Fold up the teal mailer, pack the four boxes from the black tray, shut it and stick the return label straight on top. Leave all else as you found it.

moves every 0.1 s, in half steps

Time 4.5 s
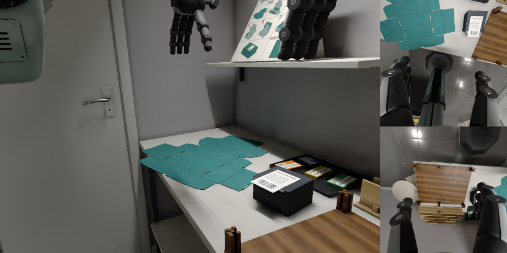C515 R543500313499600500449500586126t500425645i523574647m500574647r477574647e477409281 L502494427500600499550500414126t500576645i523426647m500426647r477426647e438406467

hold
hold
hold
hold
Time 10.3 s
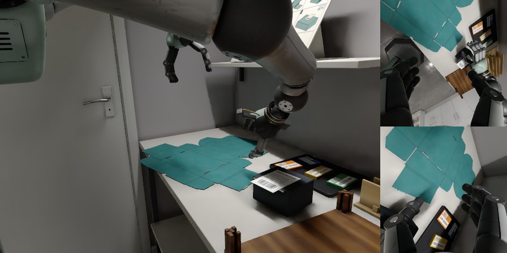C515 R546568441479568570515432571077t500449645i523544646m500544646r477544646e518490331 L500512453523596485595475483102t500561645i523442647m500442647r477442647e423426504

R512538584510498476500t500505500i500496500m500496500r500496500 L492526538490466493500t500499500i500501500m500501500r500501500
R513540586510498476500t500499500i500499500m500499500r500499500 L492526538490464495500t500496500i500503500m500503500r500503500
R513538586510498476500t500503500 L490526536492464494500t500504498i500498499m500498499r500498499e472524527
R513538586510498476500t500502500i500499500m500499500r500499500 L492526536491464492500t500503499e470524525
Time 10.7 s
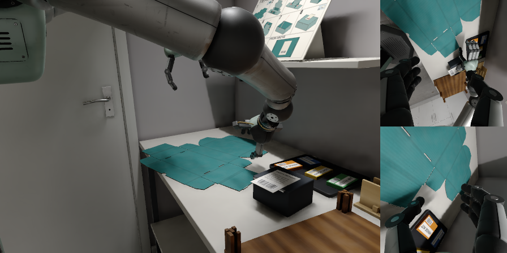C515 R550577460488566574501425566074t500451645i523543646m500543646r477543646e515496349 L499518462531594486595470512096t500558645i523444647m500444647r477444647e417432511

R512536578508498477500t500511500i500495500m500495500r500495500 L492528538490464493500
R505520546504500486500t500501500i500500501m500500501r500500501 L492526538490464493500
R500504515t500502500i500500501m500500501r500500501 L492526536492464494500i500499500m500499500r500499500
Ri500502500m500502500r500502500 L493526533492464494500
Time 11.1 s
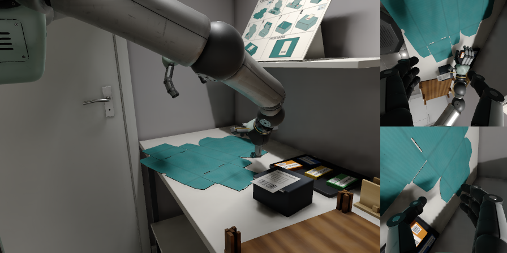C515 R552581469493565576494424564069t500455645i523542647m500542647r477542647e511499362 L498525470539591488586468540099t500559645i523442646m500442646r477442646e410439517

L494526531491464492500
L493526533491466492500
L492526536491466492500
L492526538490464493500
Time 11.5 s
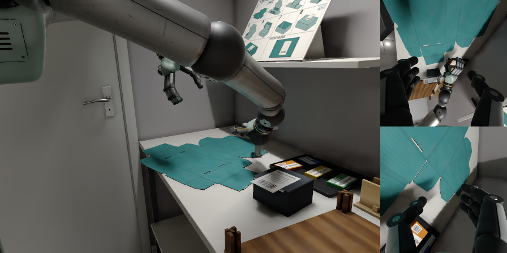C515 R552581469493565576495424564069t500455645i523543647m500543647r477543647e511499361 L497531479547588493570467564100t500559645i523442646m500442646r477442646e403446521

R498498499 L494528535490464493500e480524510
L493530533491464492500e483520507
L494530531493464490500
L494530531490466488500
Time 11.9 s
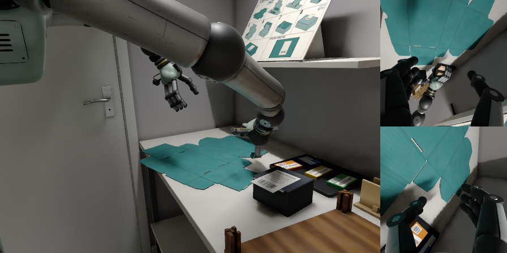C515 R552581469493565576495424564069t500455645i523543647m500543647r477543647e511499361 L496538487553585501547469583100t500559645i523442646m500442646r477442646e398451523

L493532531490466488500
L493532531492466488500
L494534531492466488500
L494532531490466488500
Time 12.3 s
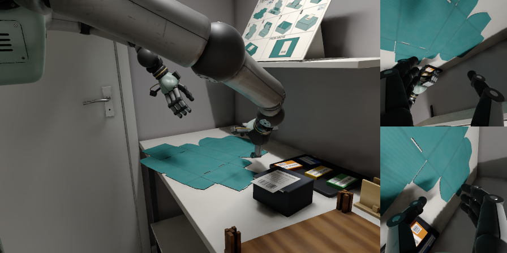C515 R552581469493565576494424564069t500455645i523543647m500543647r477543647e511499361 L495545494559580509522473594100t500559645i523442646m500442646r477442646e393458524

L494532531490464488500
L494532531490464488500
L495532533490466488500
L495532533492466488500e498526499
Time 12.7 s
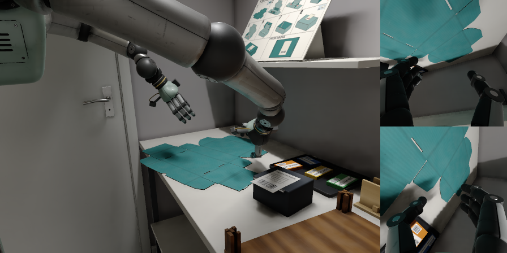C515 R552581469493565576495424564069t500455645i523543647m500543647r477543647e511499361 L495553502562576520493480598100t500559645i523442646m500442646r477442646e390465525

L494532531492466488500e503522497
L494534529490466488500
L494534531490466488500
L497530532492464488500
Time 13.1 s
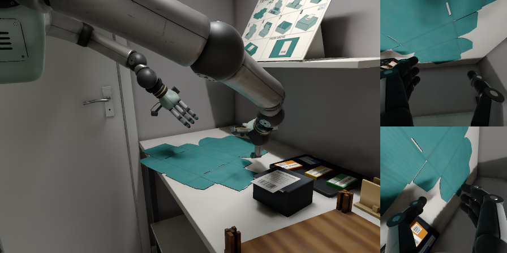C515 R552581469493565576495424564069t500455645i523543647m500543647r477543647e511499362 L494560510561573531466489594100t500559645i523442646m500442646r477442646e390470525

L496532530492464488500
L496532530490466488500
L494532531490466488500
L494532531492466488500
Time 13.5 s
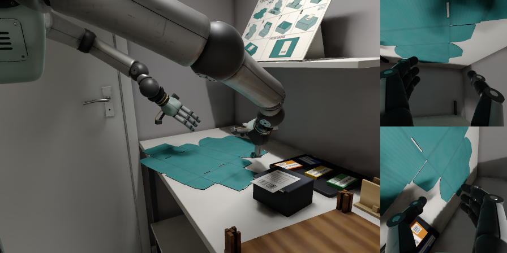C515 R552581469493565576495424564069t500455645i523543647m500543647r477543647e511499362 L493568518558570541442500582100t500559645i523442646m500442646r477442646e391476524

L496530530492466488500e519524492
L497530532490464488500e521524492
L496532530490464488500
L494532531490466488500
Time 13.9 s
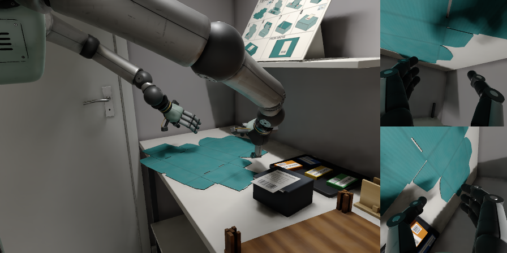C515 R552581469493565576495424564069t500455645i523543647m500543647r477543647e511499362 L492576525551569551423512562100t500559645i523442646m500442646r477442646e394482522

L495530533492466488500
L497530532492466488500
L496532530490464488500
L496532530490464488500
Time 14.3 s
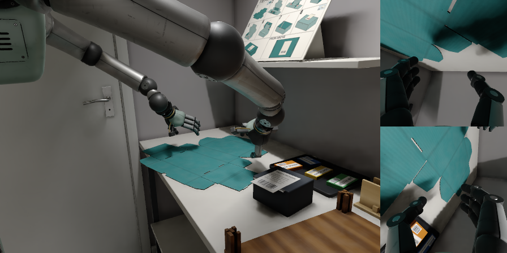C515 R552581469493565576495424564069t500455645i523543647m500543647r477543647e511499362 L492583533543569558411523538100t500559645i523442646m500442646r477442646e397490519

L496530528491468490500e522530483
L497516518494482495500
L497502505499494498500
hold
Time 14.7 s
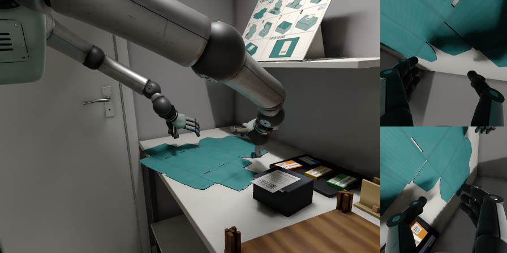C515 R552581469493565576495424564069t500455645i523543647m500543647r477543647e511499361 L491586537538570561408527527100t500559645i523442646m500442646r477442646e399493517

L499498496500500500500
L499498498
hold
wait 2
R498498494 L499494496
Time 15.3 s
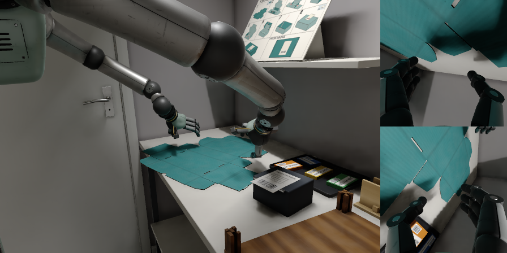C515 R552581469493565576495424564069t500455645i523543647m500543647r477543647e511499361 L491586537538570561408527527100t500559645i523442646m500442646r477442646e399493517

hold
hold
L499496498
hold
hold
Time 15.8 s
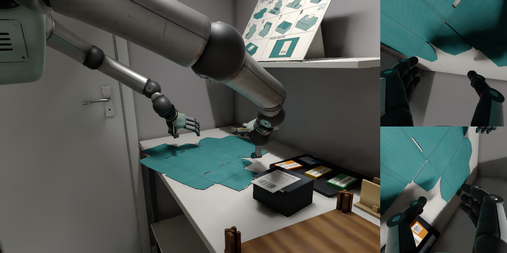C515 R552582469493565576495424564069t500455645i523543647m500543647r477543647e511499361 L492586536538570561408527527100t500559645i523442646m500442646r477442646e399493517

R495534497 L500528500
R491566496 L499556502
R491560498502498499500 L498554501
R497536497 L498534501
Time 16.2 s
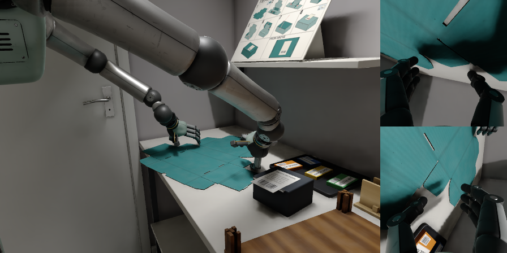C515 R551592469493564577494423564066t500458645i523543647m500543647r477543647e505504370 L492595537538570561407527527100t500560645i523442646m500442646r477442646e401497514

R497514497 L498516499
R494510495t500495501 L497514497
Rt500492501
Rt500490501
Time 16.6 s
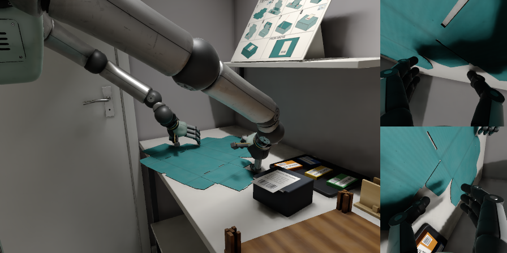C515 R551593468493564576493423564062t500463644i523543647m500543647r477543647e502504375 L492595537537569562407525527099t500559645i523442646m500442646r477442646e403498514

Rt500488501 Lt500502500
Rt500487501
Rt500485501
Rt500484500
Rt500483500
Rt500482500 L496512495
R486506489t500482500 L487506483t500503501
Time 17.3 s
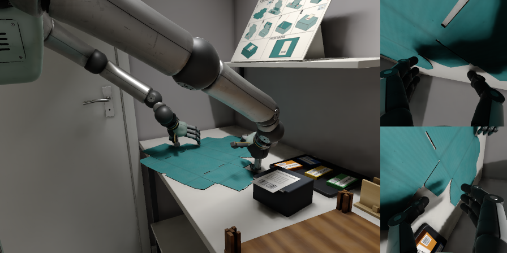C515 R551593469493564576493423564064t500460644i523543647m500543647r477543647e502504375 L492595537537569562407525527099t500559645i523442646m500442646r477442646e403498513

R477504480t500481500 L475502470
R472504475499502502500t500481500 L475502472
R472504475499504502500t500481499 L483502484497504497500e492490507
R465508473500508500500t500481499 L488502493497508497500t500504499
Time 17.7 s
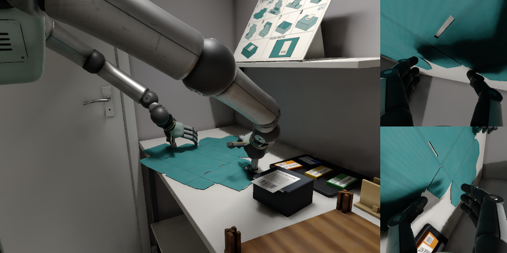C515 R547592466494564576494423564068t500457645i523543647m500543647r477543647e507506361 L488595533538569561408526529099t500558646i523442646m500442646r477442646e400497515

R453510466500512500500e507522417 L486504496497510497500t500505499
R440512457499516502500 L480504495499514498500
R430512452499518502500t500483499 L475504493499518498500
R420512448501520502500 L475504493498520499500
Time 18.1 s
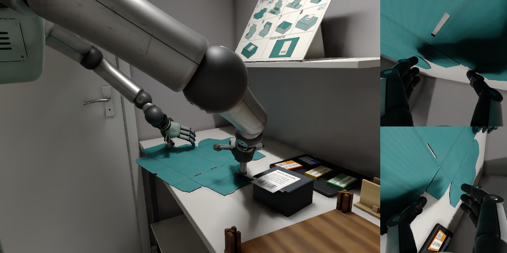C515 R539592460502564577500423564069t500456645i523543647m500543647r477543647e508510341 L486595532544569557411526537098t500558646i523442646m500442646r477442646e396493518

R416512448501522502500 L477504492498522499500t500506498
R415512450499522502500e475526430 L476504490498522499500
R420514455499520502500e477522444 L476506488498520501500t500506498
R426514459501516502500t500484499e476522453 L480504489498518501500
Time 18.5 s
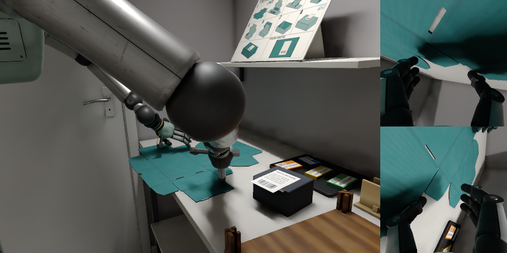C515 R523591451514564575510423563070t500455645i523543647m500543647r477543647e503515325 L482595530552569549418527550100t500560645i523442646m500442646r477442646e391489520

R435514463499514502500t500485499 L483504490498514499500t500505499
R450514473499510502500 L485504492498510499500
R467512480499506502500 L490504495498506499500
R484504488 L498496501t500503500
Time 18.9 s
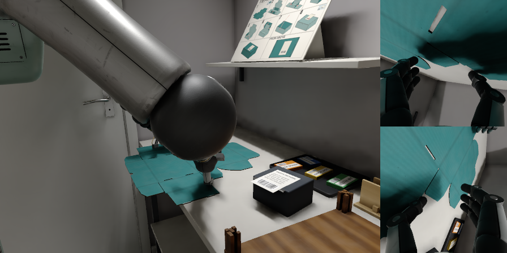C515 R512592445521564574516423562069t500456645i523543647m500543647r477543647e500518319 L480595529557569544423527558102t500561644i523442646m500442646r477442646e388488521

R500494492t500485499 L502486506
R504492493 L504484507t500501500
R502496491500502500500t500489499 L501490502500500500500t500497500
Rt500493499 L499496496
